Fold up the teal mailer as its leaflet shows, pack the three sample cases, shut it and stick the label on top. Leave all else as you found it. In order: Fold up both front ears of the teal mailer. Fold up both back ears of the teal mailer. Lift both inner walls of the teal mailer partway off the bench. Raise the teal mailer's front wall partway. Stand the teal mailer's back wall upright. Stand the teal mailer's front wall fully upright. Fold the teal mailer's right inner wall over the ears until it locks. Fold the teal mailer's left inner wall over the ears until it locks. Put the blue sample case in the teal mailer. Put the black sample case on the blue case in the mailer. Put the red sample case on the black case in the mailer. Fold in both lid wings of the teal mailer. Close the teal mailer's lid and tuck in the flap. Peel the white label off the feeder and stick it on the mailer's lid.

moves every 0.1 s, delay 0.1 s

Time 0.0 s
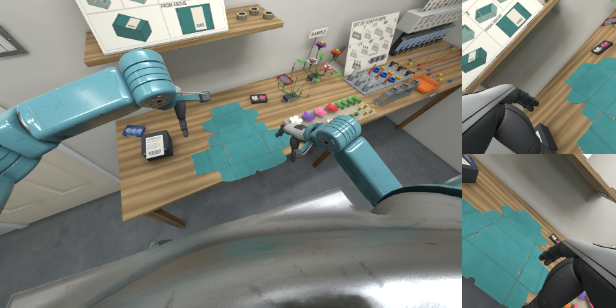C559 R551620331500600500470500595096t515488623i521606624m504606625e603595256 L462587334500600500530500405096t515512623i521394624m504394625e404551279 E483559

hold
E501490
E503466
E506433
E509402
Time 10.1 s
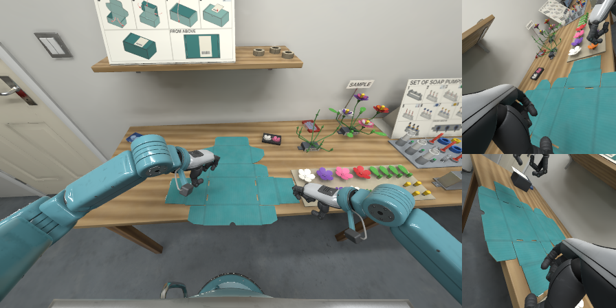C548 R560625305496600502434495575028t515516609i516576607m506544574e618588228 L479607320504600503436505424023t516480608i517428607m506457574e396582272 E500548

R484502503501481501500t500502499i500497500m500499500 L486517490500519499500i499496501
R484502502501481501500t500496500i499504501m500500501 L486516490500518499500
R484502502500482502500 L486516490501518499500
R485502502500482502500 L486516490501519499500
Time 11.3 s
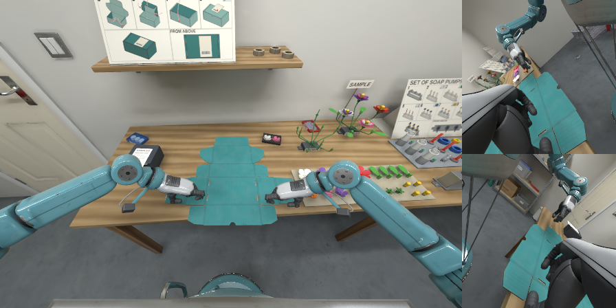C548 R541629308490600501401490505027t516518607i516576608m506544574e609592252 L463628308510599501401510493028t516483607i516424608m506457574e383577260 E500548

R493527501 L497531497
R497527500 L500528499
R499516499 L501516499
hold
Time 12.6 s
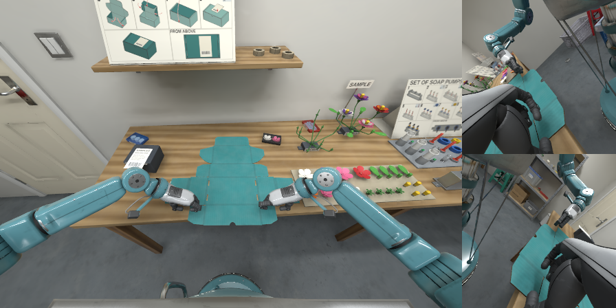C548 R538639308489599500401489499027t516518607i516576608m506544574e605595252 L462640307510599500401510499016t516483607i522446601m506457574e385581259 E500548

Li499511489
Li499509489
Li499508488
Li499506488
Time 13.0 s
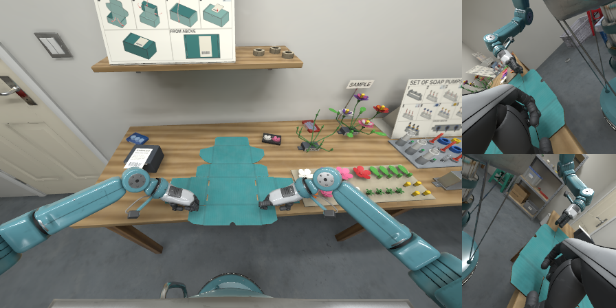C548 R538639308489599500401489499027t516518607i516576608m506544574e605595252 L462640307510599500401510498010t516483607i521459586m506457574e385580259 E500548

Li499505488
Li499504490
Li500502494
Ri505492504 Li500501497
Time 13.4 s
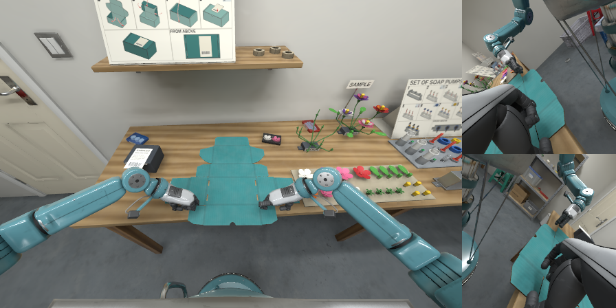C548 R538639308489599500401489499027t516518607i516576608m506544574e605595252 L462640307510599500401510498007t516483607i519464573m506457574e385580259 E500548

hold
Ri505485494
Ri502485493
Ri500486492
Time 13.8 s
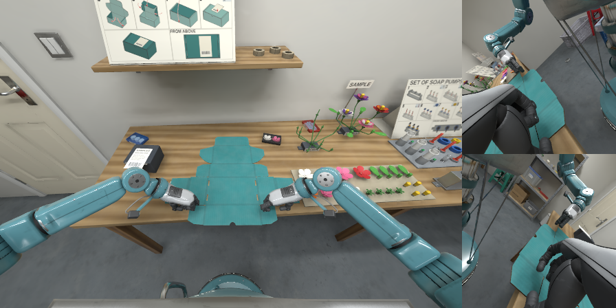C548 R538639308489599500401489499020t516518607i522561605m506544574e605595252 L462640307510599500401510498007t516483607i520465572m506457574e385581259 E500548

Ri499488490
Ri499488490
Ri499490489
Ri499491488
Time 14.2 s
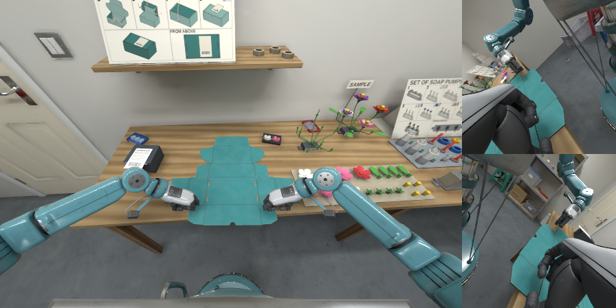C548 R538639308489599500401489499012t516518607i521545593m506544574e605595252 L462640307510599500401510498007t516483607i520465572m506457574e385581259 E500548

Ri499493488
Ri499494488
Ri500495488
Ri500497491
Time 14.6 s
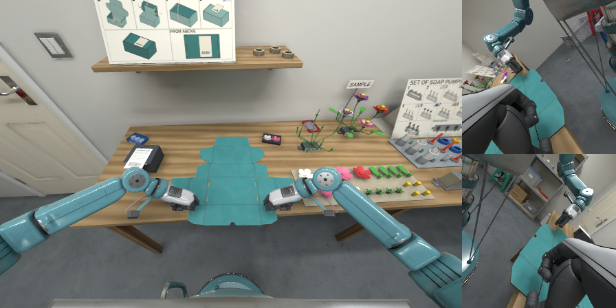C548 R538639308489599500401489499008t516518607i520537577m506544574e605595252 L462640307510599500401510498007t516483607i520465572m506457574e385581259 E500548

hold
R500502500 L500502500
R500504500 L500504500
R500506500 L501506500
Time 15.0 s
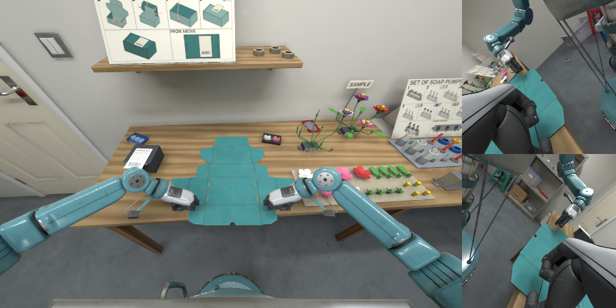C548 R538640308489599500401489499007t516518607i520535572m506544574e605595252 L462640307510599500401510498007t516483607i520465572m506457574e385581259 E500548

R500506500 L501506500
R500506500 L501506500
R500506500 L501506500
R500506500 L501506501
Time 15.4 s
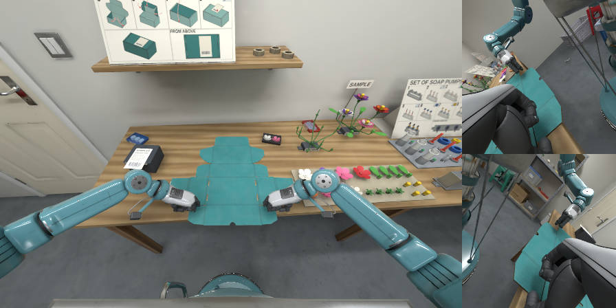C548 R538643308489599500401489499007t516518607i520535572m506544574e604596252 L462643307510599500401510499007t516483607i520465572m506457574e386582259 E500548

R500505500 L500505501
R501505500 L500505500
R501506500 L501506500
R500506500 L501506500
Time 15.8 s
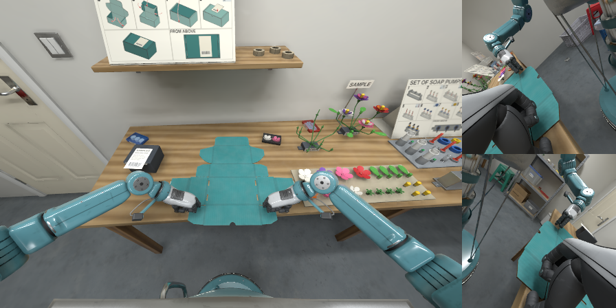C548 R538645308489599500401489499007t516518607i520535572m506544574e604596251 L462645307510599500401510499007t516483607i520465572m506457574e387583259 E500548

R500505501 L501505500
R500500500 L500500500
hold
hold
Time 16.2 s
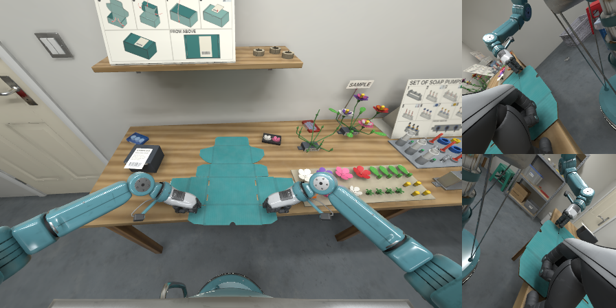C548 R538646308490599500401490499007t516517606i520535572m506544574e604596251 L463646307510600500401510498007t516483607i520465572m506457574e387583259 E500548

hold
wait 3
R498502501 L503502500
R496504501 L505504500500501500500
R493505501 L502504500
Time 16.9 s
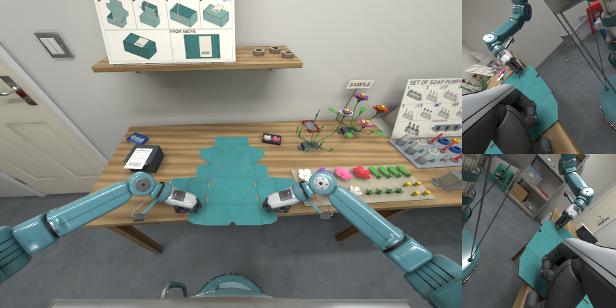C548 R538646309490599500401490499007t516517606i520535572m506544574e603597252 L463646308510599500401510499007t516483607i520465572m506457574e388584260 E500548

R491504500500500500500 L497504500
R489504500 L494504500500500499500
R488504499 L493504500t500501500
R488504499 L492504500
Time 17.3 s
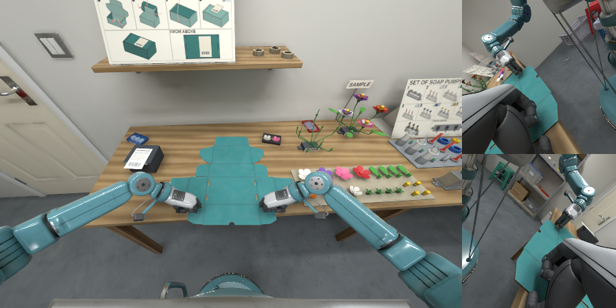C548 R534646309490600500400490499007t516517606i520535572m506544574e601598253 L462646308510599501401510499004t516480606i520465572m506457574e387583259 E500548

R489504499 L492504500
R490504499 L496504500
R492504499 L500503500
R493503500 L503503499
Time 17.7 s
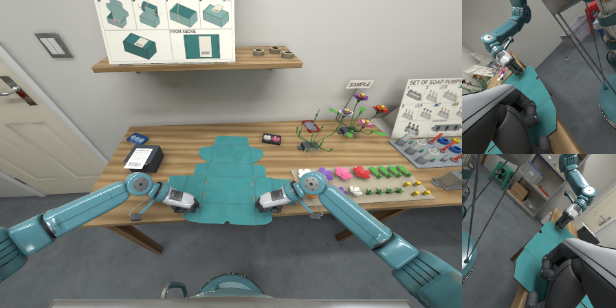C548 R531646309491600500400491499008t516517607i520535572m506544574e599598254 L461646308510599501401510499005t516481606i520465572m506457574e387583259 E500548

R493502499 L504501499
R494498499 L503497499
R495493499 L502492499
R495488499 L503488500
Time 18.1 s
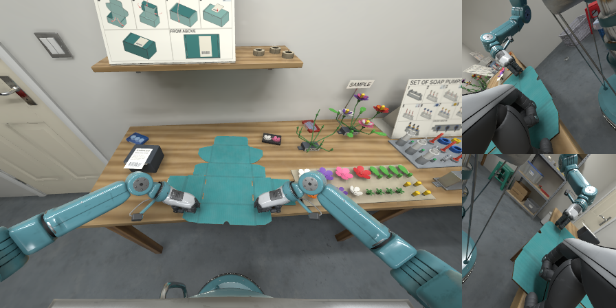C548 R530645308490600500400490499009t517515607i520535572m506544574e599598254 L461645307510599500401510499009t516485607i520465572m506457574e386583259 E500548

R495486499 L505486500
R493485500 L507485500
R491485500 L509485499
R488486500 L512486499
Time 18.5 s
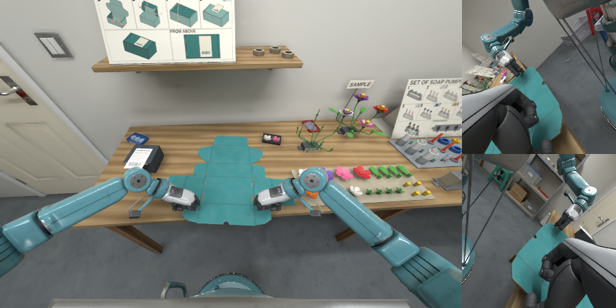C548 R528639308490600500400490499009t517515608i520535572m506544574e600598255 L463639308510599501401510499010t517485608i520465572m506457574e386581260 E500548

R486487500 L514487499
R484489500500501501500 L516488500500499499500
R482491500500504501500 L518491500500496499500
R481494501500509501500 L519494501499490499500
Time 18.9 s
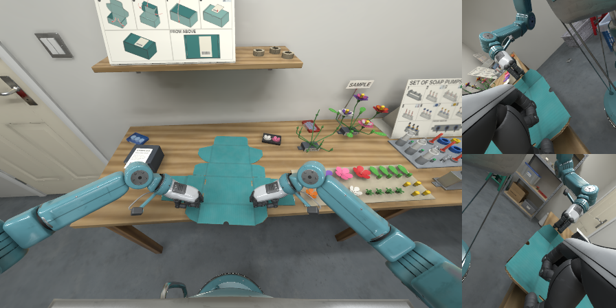C548 R523633309490600501400490502009t517516607i520535572m506544574e598598258 L468633308510599501401510496009t517485607i520465572m506457574e387581262 E500548

R481497502499514501500 L519498502499486499500
R481501503499517501500 L519501503500483499500
R481504503500519501500 L519504503500481499500
R482507503500520500500 L517507504499481499500
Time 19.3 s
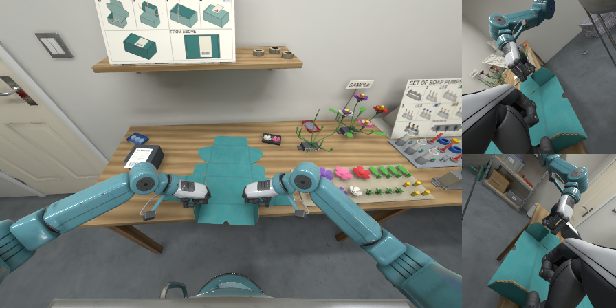C548 R515631310490599504404490528005t515519606i520535572m506544574e593601256 L476631309510599504405510470006t517482606i520465572m506457574e389584262 E500548

R484510503500520501500 L516511504499481499500
R486513503500520501500 L513514504500480500500
R489515502500520500500 L511516504500480500500
R489513503500519501500 L510513503501481499500
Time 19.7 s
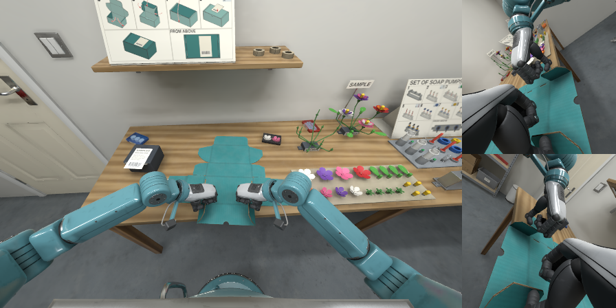C548 R510635311492600505414490550007t516518606i520535572m506544574e586606250 L481635310508600505415510448007t516483607i520465572m506457574e395592258 E500548

R491513502500519501500 L508513502501481499500
R494514502500519500500 L506514502501481500500
R496515502501518500500 L504515502500482500500
R499516502501515500500 L502515502500485500500
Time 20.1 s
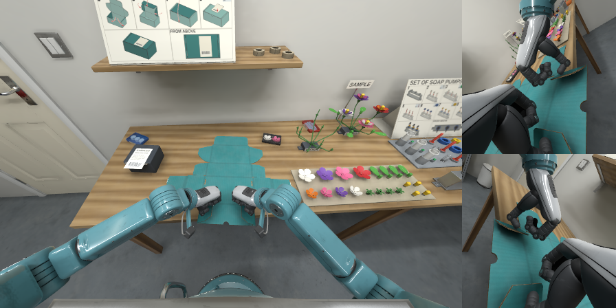C548 R507640312493599507431490571007t516517606i520535572m506544574e578611242 L484641312507599508432511428007t516483607i520465572m506457574e402600252 E500548

R500513501501511500500 L500512501500489500500
R500494500500500500500 L499494500501499500500
R500474499500489500500 L499474499501510500500
R501463499500483500500 L500463499500517500500
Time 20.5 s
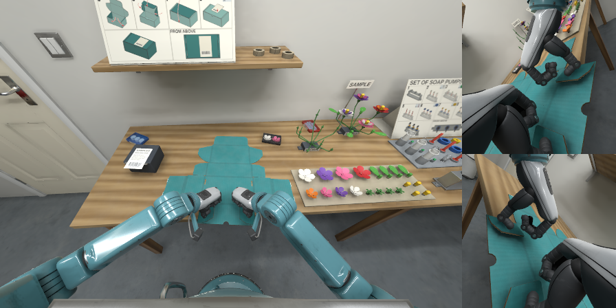C548 R507638312493599508432489572007t516517606i520535572m506544574e577611242 L484638312507599508434511426007t516483607i520465572m506457574e403600251 E500548

R502463498500482500500e512491526 L499463498500518500500
R506469501501482499500 L494470501501518501500
R512478505502482499500 L488478505501518501500
R519488510502482499500 L481488510502518501500
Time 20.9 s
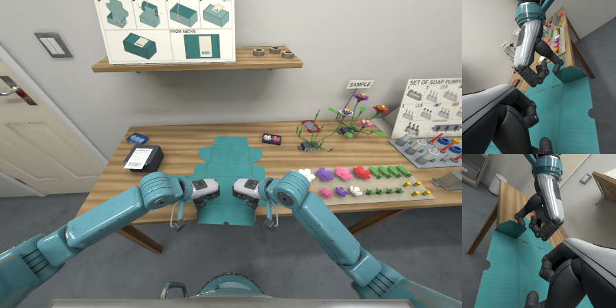C548 R510626313492599508416489552007t516517606i520535572m506544574e584607252 L481626312508599508417511446007t516483607i520465572m506457574e395591260 E500548

R524494514502482499500 L476495513503518501500
R526497515503482499500 L474498514503518502500
R526499516503483499500 L474499516503518502500
R525501521504484498500 L476500521503516501500
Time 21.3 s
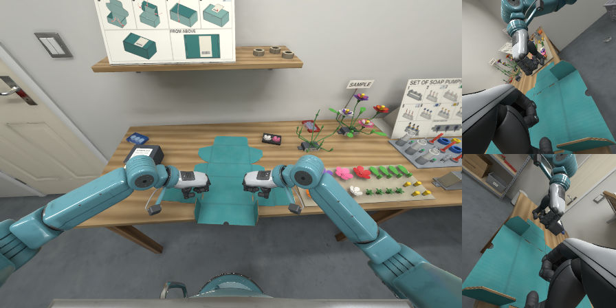C548 R520624319491599510405489529007t516517606i520535572m506544574e593600259 L471624318508599510405510469007t516483607i520465572m506457574e388581263 E500548

R522503527504486498500 L478503527504514501500
R517506535504488499500 L482506535505512501500
R514509542504491500500 L486508541505510501500
R512510545505492500500 L488509545505509501500
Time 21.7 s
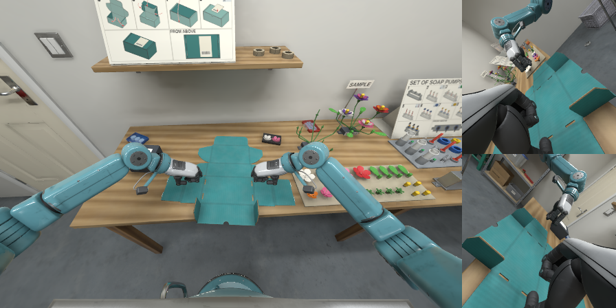C548 R528626333491599514401489511007t516517606i520535572m506544574e594594268 L463626332509599515401511487007t516483607i520465572m506457574e391579269 E500548

R512510545505492499500 L488510546505508501500
R512509545506492499500 L488510545505508501500
R511509542505492499500 L488509542505508501500
R507506527503495499500 L492506527
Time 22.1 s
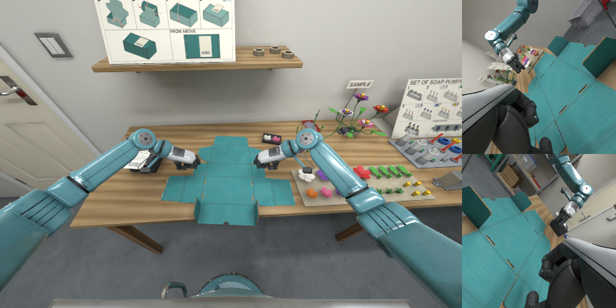C548 R532630352489597519401489498007t516517606i520535572m506544574e586589280 L458630351510597520401511500007t516483607i520465572m506457574e401579280 E500548

R503502510 L497502510
L499500501
L500500500501500500500
hold
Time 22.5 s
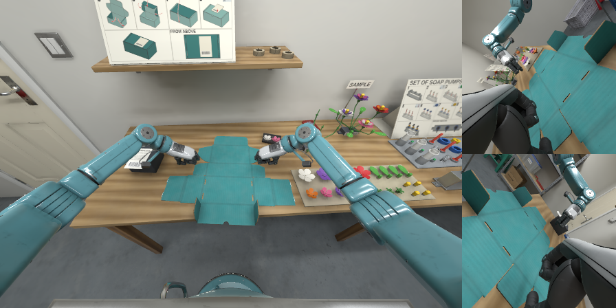C548 R533630354489597520401490496007t516517606i520535572m506544574e585587282 L457630354510597521401510501007t516483607i520465572m506457574e403579282 E500548

hold
hold
R501513499500501500500 L502512502500501500500
R502525499500503500500 L505524505500502500500
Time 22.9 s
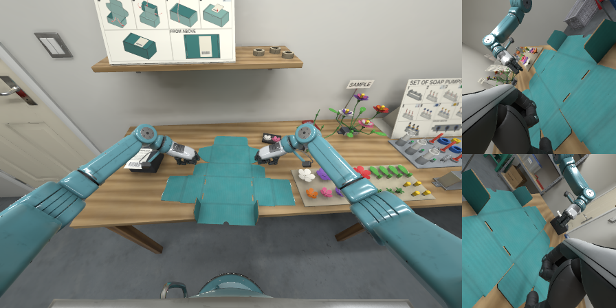C548 R533632354490597521401490497007t516517606i520535572m506544574e585588282 L457632354511597521401511502007t516483607i520465572m506457574e404579282 E500548

R502531498500503500500 L507530506500503500500
R502527498501503500500 L506527505500503500500
R501520498 L503520503
R500513500 L502513501
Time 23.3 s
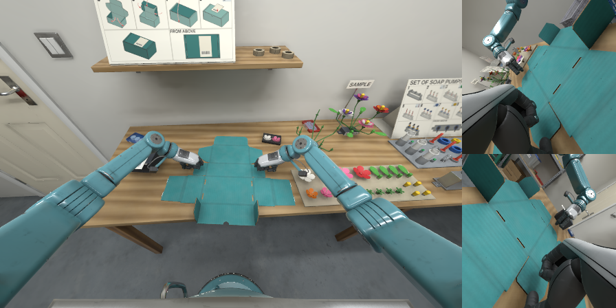C548 R534643353490597521401490501007t516517606i520535572m506544574e583591279 L460643356512597520401511506007t516483607i520465572m506457574e413582285 E500548

R500510500 L501510500
R499509500 L500509500
R493505500 L500505500
R488504500
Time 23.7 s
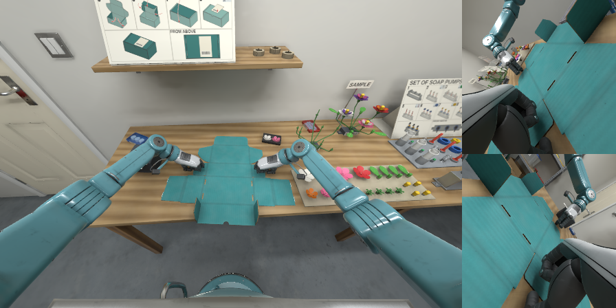C548 R533646354491597522400490501007t516517606i520535572m506544574e581591280 L460646356512597521401511506007t516483607i520465572m506457574e415583285 E500548

R488504501 L502503500
R492503500 L503503500
R494503500 L505503500
R494501500 L505501500
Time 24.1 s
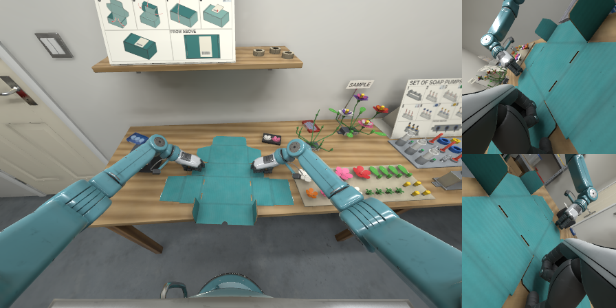C548 R530646354491597522400491501007t516517607i520535572m506544574e579592280 L460646356511597521401510505008t516483607i520465572m506457574e415583285 E500548

R495497499 L505497499
R496492499 L504491499
R496487499 L505487499e492495500
R494485500 L505485499
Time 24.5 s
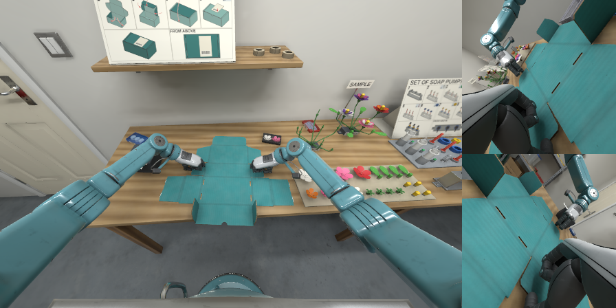C548 R530643354491597522400491501009t517515607i520535572m506544574e580591280 L461643356511597521401510505009t516485608i520465572m506457574e413582285 E500548

R492485500 L507485500
R491485501 L509485500
R489485500 L512486499
R486486500 L514487499500500500500
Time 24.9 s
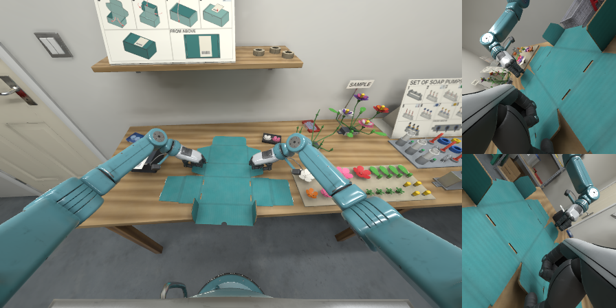C548 R527637354491597522400491501009t517515607i520535572m506544574e581590281 L463637356511597521401510505009t517485607i520465572m506457574e411580285 E500548

R484488501499501501500 L516489499500498500500
R482490502499504501500 L518491499499496500500
R481494503500509501500 L519494500499491499500
R480497503500514500500 L520497502500486499500
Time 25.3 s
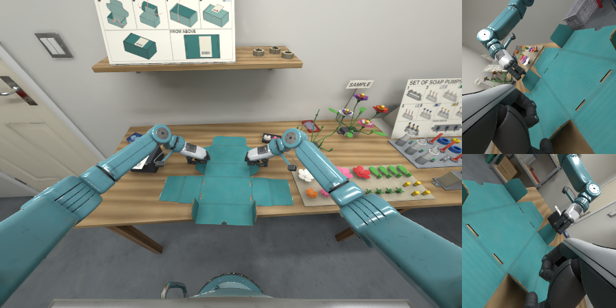C548 R521632355492597522401490508008t517516607i520535572m506544574e579590282 L470632356509597522400510498008t516484607i520465572m506457574e411579286 E500548

R480501503500518500500 L519501502500483499500
R481503504500519501500 L519503502499481499500
R483507504500519501500 L518507502499480499500
R484510504500520501500 L517510502500480499500
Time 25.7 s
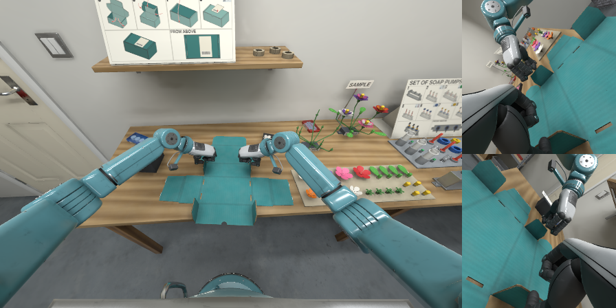C548 R514631356498597523406490533006t516519606i520535572m506544574e575594280 L477631358504597523404510473006t515482606i520465572m506457574e411581285 E500548

R486513504500520500500 L515513502500481500500
R488516504500520500500e486509493 L512515503500481500500
R490515504501519501500e489506494 L511513503501481499500
R491512503501519501500e487506494 L509512502501481499500
